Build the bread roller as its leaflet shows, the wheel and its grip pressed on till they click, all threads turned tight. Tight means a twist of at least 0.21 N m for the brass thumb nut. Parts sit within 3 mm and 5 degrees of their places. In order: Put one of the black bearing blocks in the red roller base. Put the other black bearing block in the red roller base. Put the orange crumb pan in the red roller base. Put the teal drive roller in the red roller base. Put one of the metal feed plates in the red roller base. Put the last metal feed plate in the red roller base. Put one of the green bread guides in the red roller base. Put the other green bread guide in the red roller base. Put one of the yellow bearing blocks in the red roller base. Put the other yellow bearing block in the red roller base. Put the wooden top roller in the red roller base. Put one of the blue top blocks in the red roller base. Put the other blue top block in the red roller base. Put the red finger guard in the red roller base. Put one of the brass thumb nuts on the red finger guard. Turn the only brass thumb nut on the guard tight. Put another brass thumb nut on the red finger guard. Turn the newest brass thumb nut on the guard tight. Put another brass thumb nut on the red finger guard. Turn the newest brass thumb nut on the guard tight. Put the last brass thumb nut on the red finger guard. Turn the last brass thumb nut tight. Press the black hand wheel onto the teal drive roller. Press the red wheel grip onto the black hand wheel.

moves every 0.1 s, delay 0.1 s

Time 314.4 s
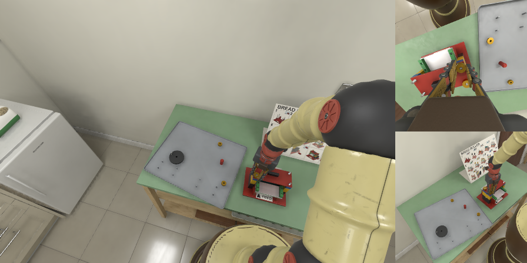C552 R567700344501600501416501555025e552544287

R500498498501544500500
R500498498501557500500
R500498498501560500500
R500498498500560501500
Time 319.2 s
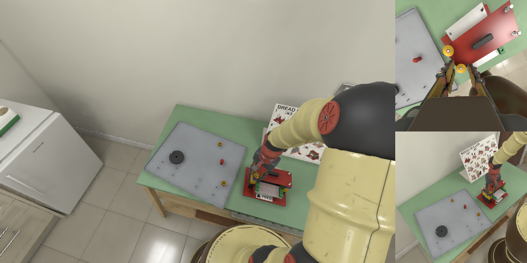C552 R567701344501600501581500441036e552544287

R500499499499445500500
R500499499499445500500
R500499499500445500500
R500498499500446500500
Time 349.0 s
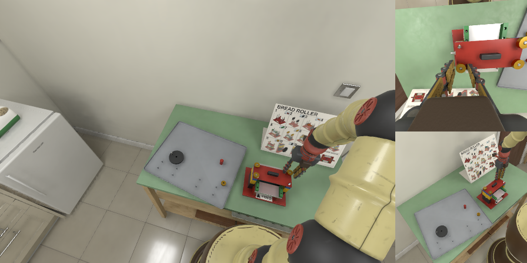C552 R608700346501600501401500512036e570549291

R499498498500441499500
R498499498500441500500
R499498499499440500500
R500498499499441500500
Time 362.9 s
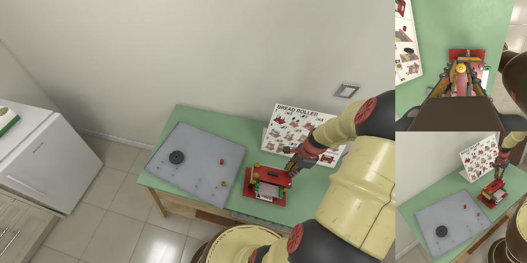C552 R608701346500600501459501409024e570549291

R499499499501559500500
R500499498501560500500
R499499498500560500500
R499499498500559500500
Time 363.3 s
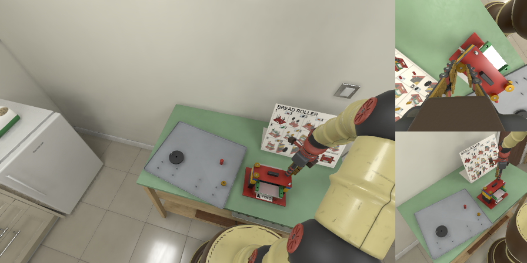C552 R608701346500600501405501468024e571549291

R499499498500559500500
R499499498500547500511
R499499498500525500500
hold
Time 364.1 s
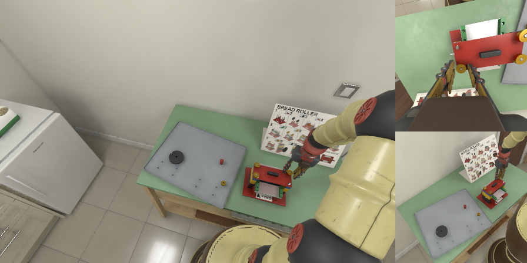C552 R608701346501600501408500540036e570550292

R499498499500469500500
R499498499500452500500
R499498499500446499500
R499498499500445499500
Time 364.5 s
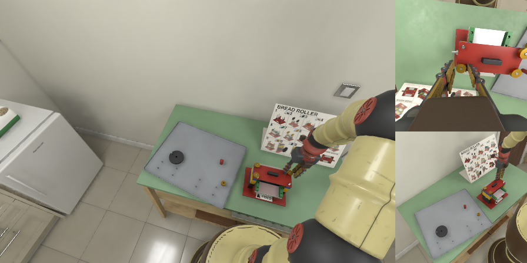C552 R608701346501600500400501495035e570550292

R499498499500445500500
R499499498500445500500
R500499498500446500500
R499499498500445500500
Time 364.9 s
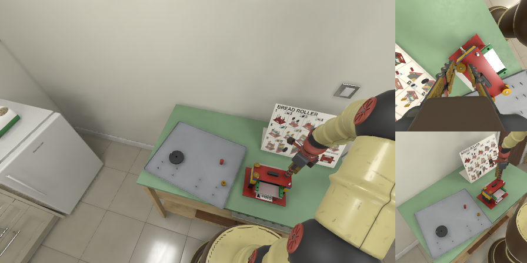C552 R608701346501600501431501427036e570550291

R499498499500445500500
R499498499500445500500
R499498499500446499500
R499498499500445499500
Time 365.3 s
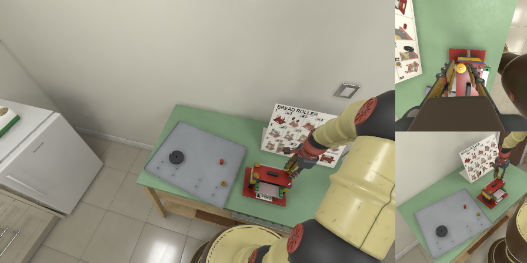C552 R608701346500600501501501400035e570549291

R499498499499445499500
R499498499499445500500
R499499499500446500500
R499499499500446500500
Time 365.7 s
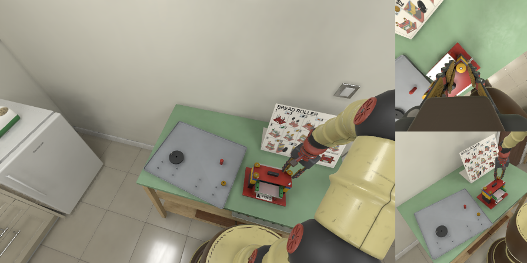C552 R608701346501600501570500428036e571550292

R499498498500445499500
R499498499500445499500
R499498499500445500500
R499499499500445500500
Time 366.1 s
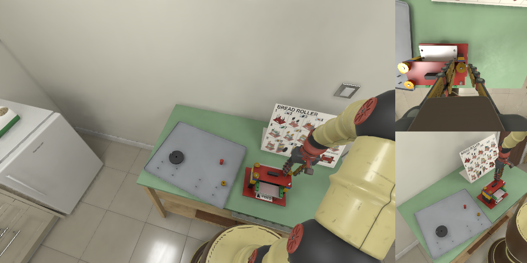C552 R608701346501600501600499496035e570549292

R500499499500445499500
R499499498500457499500
R499498499500477500500
hold
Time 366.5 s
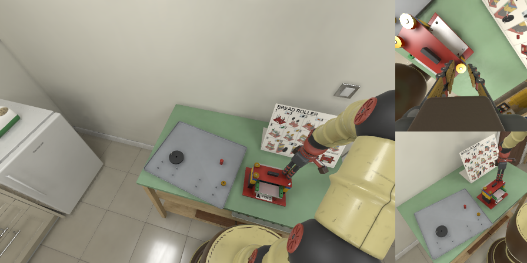C552 R608701346501600501581499558036e570549291

R499498499
hold
R499498499500500499464
hold
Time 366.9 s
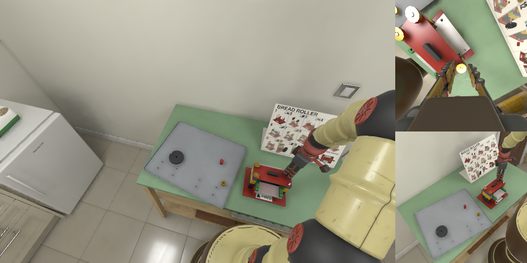C552 R608701346501600501580499560036e570549291

hold
hold
hold
hold
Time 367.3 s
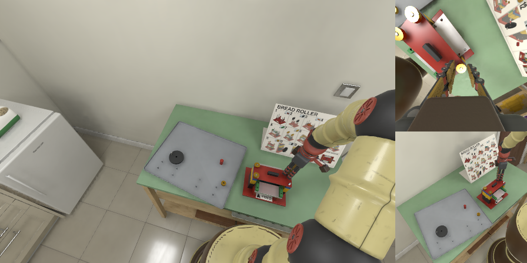C552 R608701346501600501580499560028e570549292

hold
hold
hold
hold
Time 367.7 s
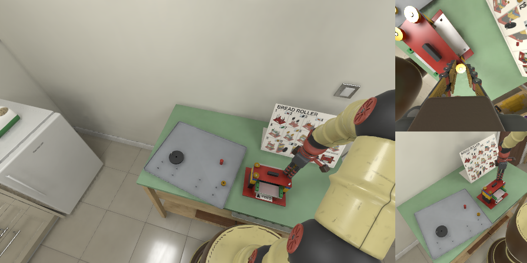C552 R608701346501600501580498560025e570549291

R498498498500504500500
R498498498500521501500
R498499498500541501500
R498499498500553501500
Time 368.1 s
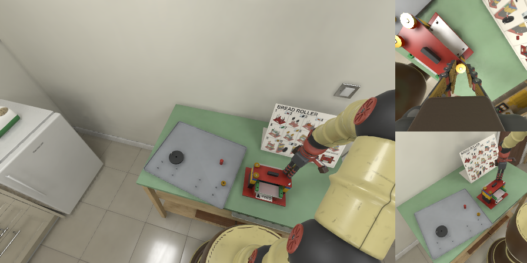C552 R608701346501600501593499536025e570549291

R498499498500556501500
R498499498500556501500
R498499498500555501500
R498499498501555501500
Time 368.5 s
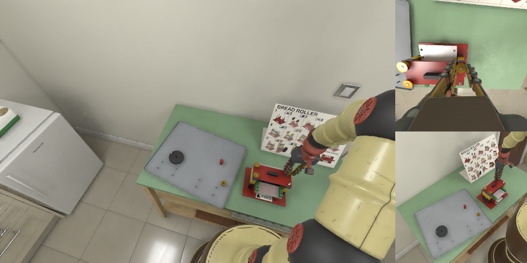C552 R608701346501600501592499462025e570550292

R498499499501556501500
R498499499501556501500
R498499499500556501500
R498499499501556501500
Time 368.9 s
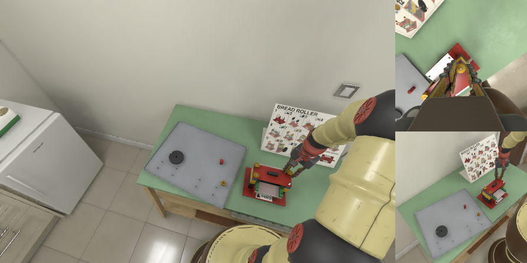C552 R608701346501600500540500408025e570550292

R498499499501556501500
R498499499501556500500
R499499499501556500500
R500499499501556500500
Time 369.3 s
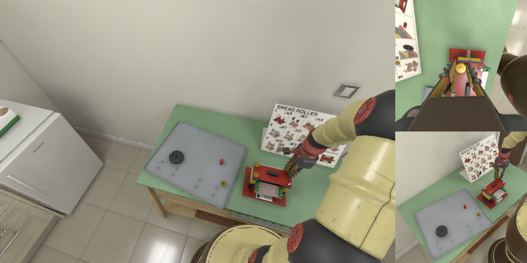C552 R608701346501600501465501406025e570550292

R500498498501556501500
R500498498501557500500
R500499498500554500513
R499499498500536500500
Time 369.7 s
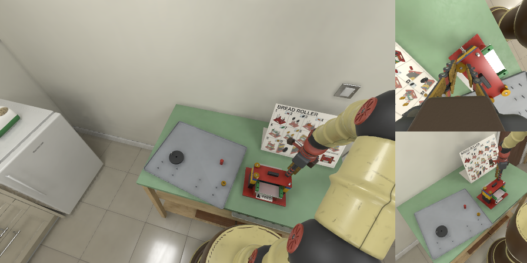C552 R608701346501600501411501455025e570550291

R499498499500516500500
hold
hold
hold
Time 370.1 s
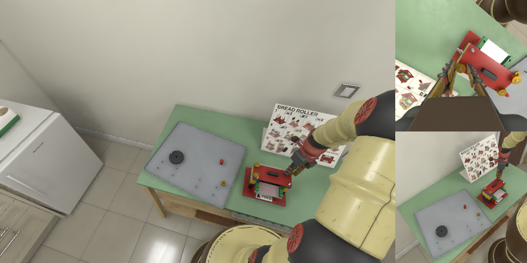C552 R608701346501600501405501468038e570550291

hold
hold
R499490499
R498480499500499500500
R493471499500494500500
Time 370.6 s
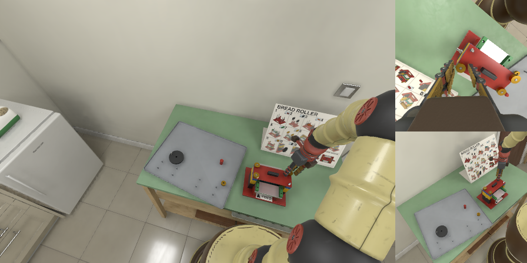C552 R608698346501600501405501467038e569548289

R487470499500488500500
R481477500500484500500
R478486500500481500500
R477494499500480500500
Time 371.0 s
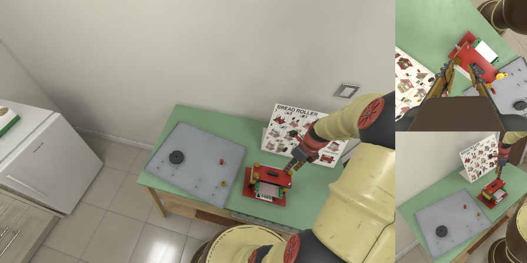C552 R602689347501600501414501449038e563543285

R478495500500480500500
R477496498500480501500
R477496499500480501500
R478497498500480501500
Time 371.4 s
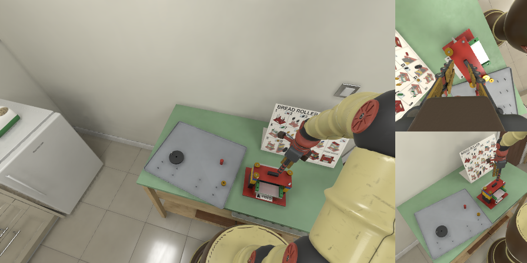C552 R593688347501600501431501427038e559542282

R477496499500480500500
R477496499500480500500
R477496499500480501500
R478497498499480501500
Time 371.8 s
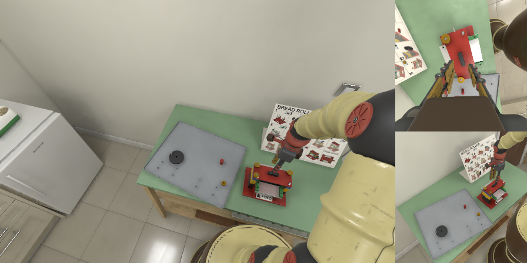C552 R584687347501600501455501411038e555540281

R478497499500480501500
R479498500500480500500
R479499499500480500500
R479500498500480501500
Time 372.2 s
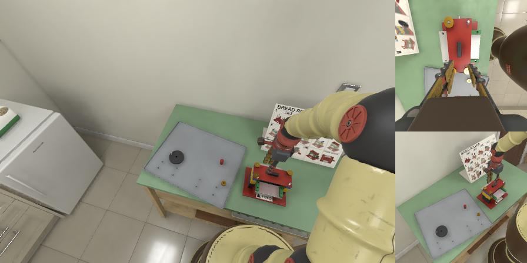C552 R576687347501600501481501402038e552540280

R480500498500480501500
R481501499500480501500
R481502500500480500500
R481503499500480500500
